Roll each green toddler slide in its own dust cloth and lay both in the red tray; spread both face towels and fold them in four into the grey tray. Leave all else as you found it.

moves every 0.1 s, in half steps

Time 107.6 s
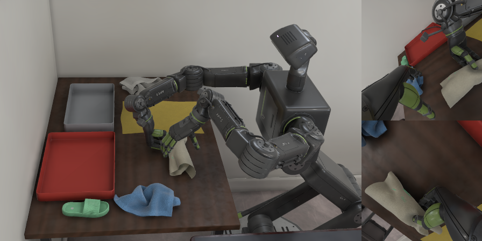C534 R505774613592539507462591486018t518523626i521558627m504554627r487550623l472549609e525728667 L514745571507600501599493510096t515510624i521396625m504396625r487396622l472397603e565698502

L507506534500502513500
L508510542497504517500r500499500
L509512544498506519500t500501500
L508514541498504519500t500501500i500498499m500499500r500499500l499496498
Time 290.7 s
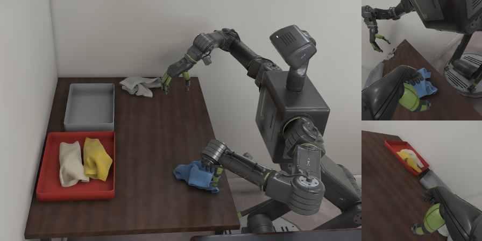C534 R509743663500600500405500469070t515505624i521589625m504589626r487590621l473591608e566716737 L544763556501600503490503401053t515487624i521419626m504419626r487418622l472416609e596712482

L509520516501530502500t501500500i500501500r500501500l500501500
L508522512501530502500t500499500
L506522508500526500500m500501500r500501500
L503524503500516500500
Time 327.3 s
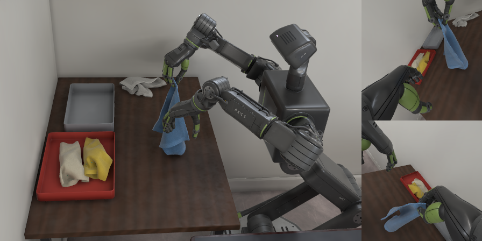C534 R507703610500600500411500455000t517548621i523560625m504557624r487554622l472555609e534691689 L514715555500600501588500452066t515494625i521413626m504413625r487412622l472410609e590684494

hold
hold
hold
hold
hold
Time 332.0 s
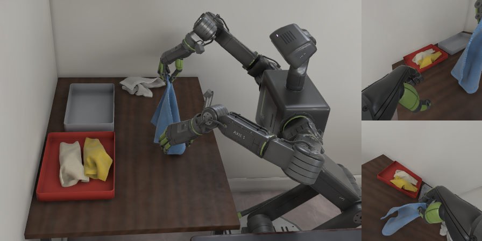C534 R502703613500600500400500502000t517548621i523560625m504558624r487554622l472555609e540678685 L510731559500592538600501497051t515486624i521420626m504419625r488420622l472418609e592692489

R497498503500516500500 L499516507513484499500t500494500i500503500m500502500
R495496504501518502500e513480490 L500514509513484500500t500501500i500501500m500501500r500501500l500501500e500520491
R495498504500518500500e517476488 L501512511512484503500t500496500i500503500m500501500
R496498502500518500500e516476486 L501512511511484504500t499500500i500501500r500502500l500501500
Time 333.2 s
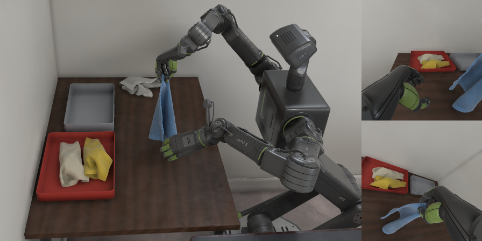C534 R498703614500600500408499540000t516548621i523559625m504558624r487554622l472555609e547667675 L508740566478578558595502532042t515481624i521425625m504423625r488423622l472421609e590697487

R496498502500518500500 L498516521511484504500i501500500m500502500
R497498503500520500500 L497516521512484503500t499500500i500501500m500501500r500502499l500501500
R499498503500520500500 L497516523512482503500t500501500i499500500m500501500
R499498503500518500500e508490479 L498518525511482504500t500499500i500501500r500501500l500501500
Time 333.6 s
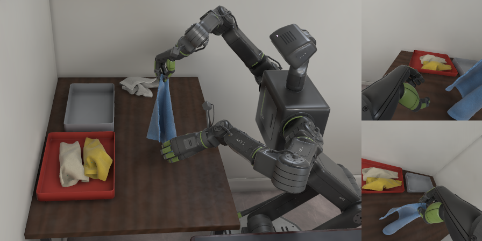C534 R497703614500600500416500555000t516548621i523559625m504558624r487554622l472555609e547667670 L506744571467571562589501546041t515481624i521426625m504425625r488425621l472422609e584699489

R499502503500516500500 L497522528511484504500m500501500
R502506504500512500500 L494522529511486504500
R503516503500508500500 L491522528508490503500
R503520503 L491516524506492504500
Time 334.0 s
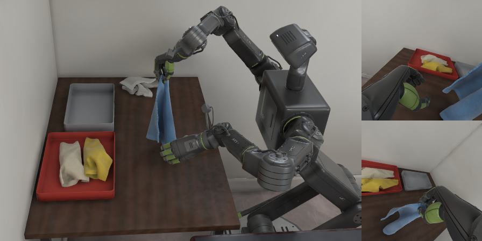C534 R496705614500600501422500562000t516548621i523559625m504558624r487554622l472555609e547666668 L504749577459565563584500555039t515480624i521426625m504426625r488425622l472423609e575702493

R502514504 L496508515
hold
L503498501
hold
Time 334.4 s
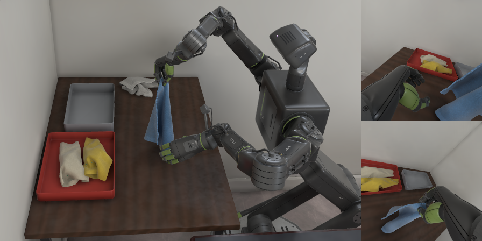C534 R496707614500600501422500563000t516548621i523559625m504558624r487554622l472555609e547667668 L504750579457564564583500556039t515480624i521426625m504426625r488425622l472423609e572703494

R503498501
hold
hold
hold
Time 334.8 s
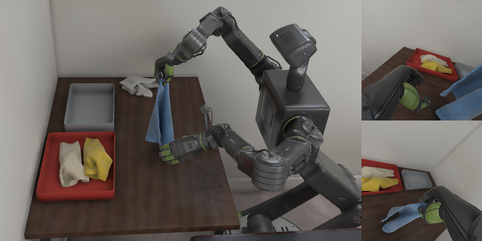C534 R496707614500600501422500563000t516548621i523559625m504558624r487554622l472555609e547667668 L504750579457564564583500556039t515480624i521426625m504426625r488425622l472423609e572703494

hold
hold
hold
hold
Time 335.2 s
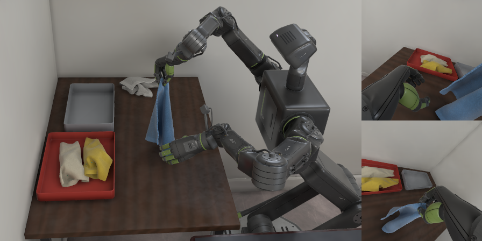C534 R496707614500600501422500563000t516548621i523559625m504558624r487554622l472555609e547667668 L504750579457564564583500556039t515480624i521426625m504426625r488425622l472423609e572703494

hold
hold
hold
hold
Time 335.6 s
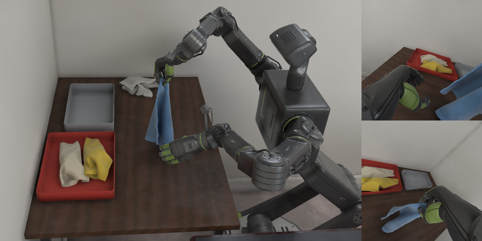C534 R496707614500600501422500563000t516548621i523559625m504558624r487554622l472555609e547667668 L504750579457564564583500556039t515480624i521426625m504426625r488425622l472423609e572703494

hold
hold
hold
hold
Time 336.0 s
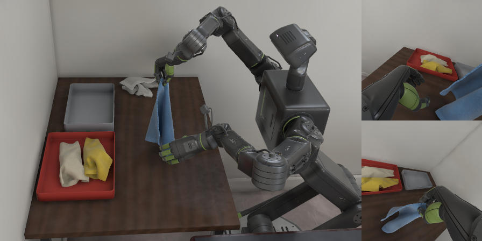C534 R496707614500600501422500563000t516548621i523559625m504558624r487554622l472555609e547667668 L504750579457564564583500556039t515480624i521426625m504426625r488425622l472423609e572703494

hold
hold
hold
hold
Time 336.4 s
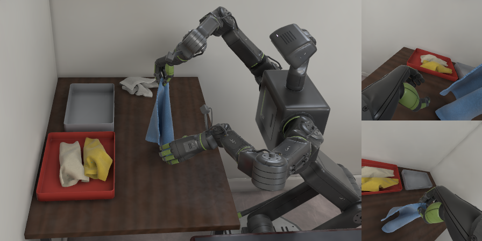C534 R496707614500600501422500563000t516548621i523559625m504558624r487554622l472555609e547667668 L504750579457564564583500556039t515480624i521426625m504426625r488425622l472423609e572703494

hold
hold
hold
hold
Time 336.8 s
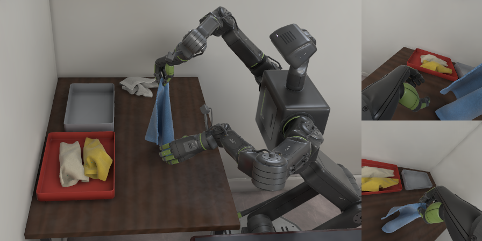C534 R496707614500600501422500563000t516548621i523559625m504558624r487554622l472555609e547667668 L504750579457564564583500556039t515480624i521426625m504426625r488425622l472423609e572703494

hold
hold
hold
hold
hold
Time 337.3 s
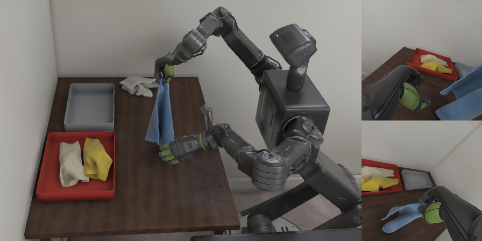C534 R496707614500600501422500563000t516548621i523559625m504558624r487554622l472555609e547667668 L504750579457564564583500556039t515480624i521426625m504426625r488425622l472423609e572703494

hold
hold
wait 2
L493502508500502500500m500501500r500501500l500501500
L485506516501506502500m499500500r500503500l500503500
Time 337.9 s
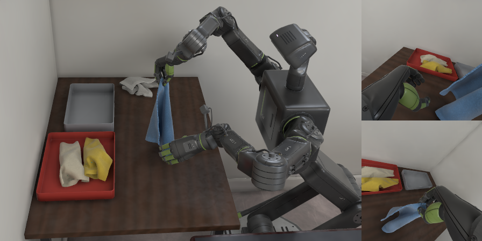C534 R496707614500600501422500563000t516548621i523559625m504558624r487554622l472555609e547667668 L503751579457564564583500556039t515480624i521426625m504426625r488425622l472423609e572703494

L476508524503508501500t500494499i499503499m500501499
L471510529503510501500t500496500i500504500m500504500r500503500l501503500
L472510530503512503500t501492499i500504500m500503500
L479510532503510503500t500500501i500501501e478524510
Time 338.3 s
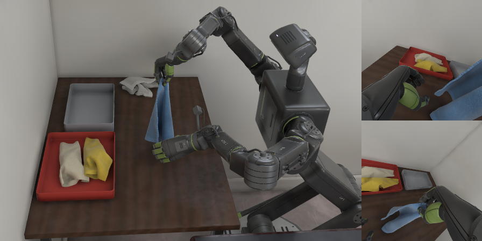C534 R496707614500600501422500563000t516548621i523559625m504558624r487554622l472555609e547667668 L497753585462562568587500549031t515475624i521430625m504429625r488429622l473426609e567706497

L486508531501506502500t500493499i500504500m500502500l500501500e475528513
L487508530501504502500t500502500i500501500m501500500r500501500
L487506530i500499500m500501500
L490506531t500504501i500498500
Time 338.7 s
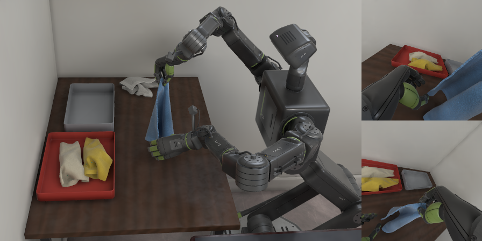C534 R496707614500600501422500563000t516548621i523559625m504558624r487554622l472555609e547667668 L494756591464561570589500546029t515474624i521431625m504430625r488430622l473427609e561710501

L492504530501502502500
L494504529i500501500l500501500
L494504529500502500500
L495504527
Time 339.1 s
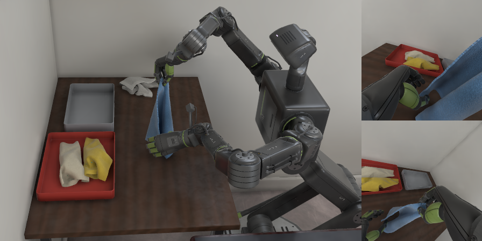C534 R496707614500600501422500563000t516548621i523559625m504558624r487554622l472555609e547667668 L492757598464561571589500545030t515476625i521431625m504430625r488430622l472428609e556712505

L497502521e487516510
L500500515501502502500i500499500e492522506
Le496514502
L502496504
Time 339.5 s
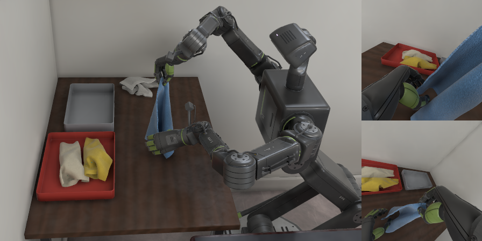C534 R496707614500600501422500563000t516548621i523559625m504558624r487554622l472555609e547666668 L491757601465560572590500544030t515476625i521430625m504430625r488430622l472428609e554715507

hold
hold
hold
hold
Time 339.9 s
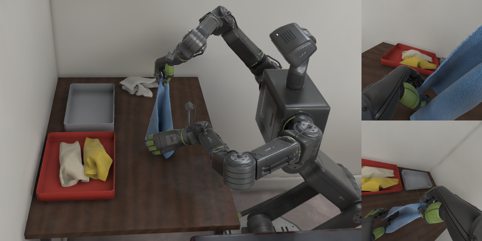C534 R496707614500600501422500563000t516548621i523559625m504558624r487554622l472555609e546666668 L491757601465560572590500544031t515476625i521430626m504430625r488430622l472428609e554715507

hold
hold
hold
hold
hold
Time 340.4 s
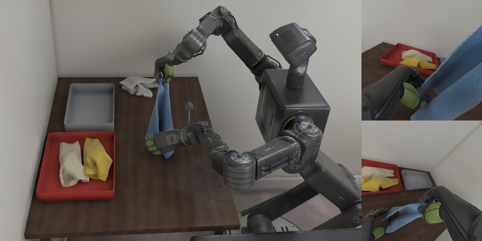C534 R496707614500600501422500563000t516548621i523559625m504558624r487554622l472555609e546666668 L491757601465560572590500544031t515476625i521430626m504430625r488430622l472428609e554715507

hold
hold
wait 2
Lt500498500i500502500m500501500r500502500l500501500
Lt500495499
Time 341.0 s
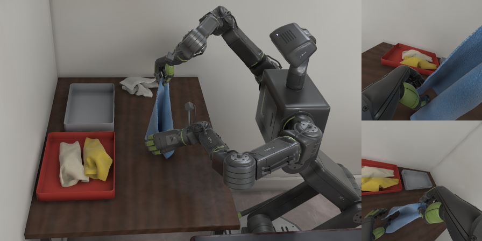C534 R496707614500600501422500563000t516548621i523559625m504558624r487554622l472555609e546666668 L491757601465560572590500544030t515476625i521431625m504431625r488430622l472428609e554715507

Lt500498500l500501500
Lt500495499i500503499m500501500r500503500l500503500
Lt500501500i500502500r500501500l500501500
Lt500495499i500503499m500501500r500502500l500502500
Lt501488496i500507498m500503499
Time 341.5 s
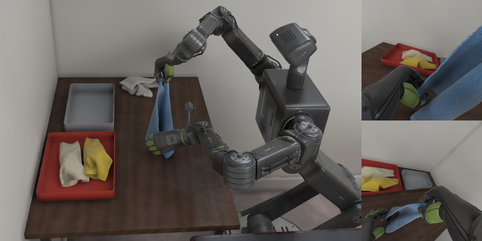C534 R496707614500600501422500563000t516548621i523559625m504558624r487554622l472555609e546666668 L491757601465560572590500544021t515470624i521435625m504432625r488434622l472431609e554715507

Lt500501500i500499500m500499500
Lt500497500i500502500m500502500r500504500l500505500
L503498503t499505503i500499502m500503501r500502500l500503500
Lt500494499i500503500m500502500r500503500l500503500
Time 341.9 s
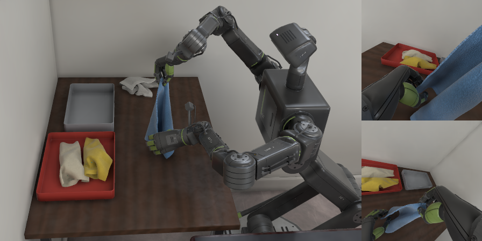C534 R496707614500600501422500563000t516548621i523559625m504558624r487554622l472555609e546666668 L491757601465560572590500544016t516467624i521437625m504434625r488436622l472435609e554715507

Lt499502501i500500501m500501500r500501500
Lt500500501i500502500m500502500r500502500l500502500
L501500502t500499500i500501500m500501500r500504500l500504500
L502500504t500500501i500502500r500502500l500502500
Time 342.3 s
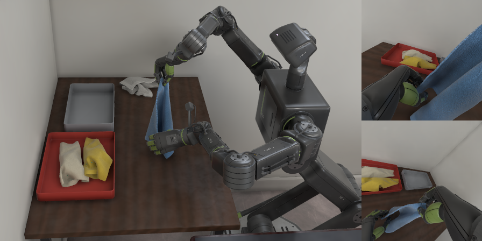C534 R496707614500600501422500563000t516548621i523559625m504558624r487554622l472555609e546666668 L491758601465560572590500544013t515466624i521439625m504436625r488440622l472438609e554715507

Lt500496499i500503499m500501500r500504500l501504500
Lt500501500i500501500r500499500l501499500
Lt500496499i500502500r500501500l500501500
Lt500501500i500500501m500501500
Lt500497499i500502499r500503500l500503500
Lt501488497i500506498m500504499r500503500l500503500
